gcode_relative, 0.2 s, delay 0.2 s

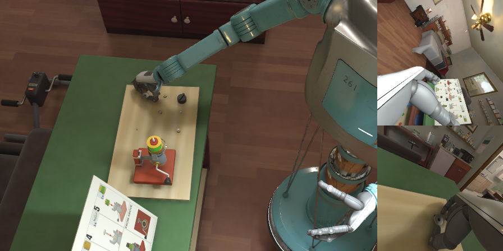R 398 -630 808, 17 1 -98, 22 -98 3, 20, tips 17 23 106, 17 71 108, 6 44 74. L 379 114 1091, 63 -76 17, -76 -54 37, 96, tips 15 12 123, 21 -106 124, 4 -106 125. Camera 854 301 2159, -31 -45 -84, -78 63 -6

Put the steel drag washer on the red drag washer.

T1 G91 G1 X-0.1 Y0.0 Z0.0 A0.0 B0.0 C0.0 S12.4
T1 M100 (thumb) 0.0 2.5 0.1
T1 M100 (index) 0.0 -2.5 0.0
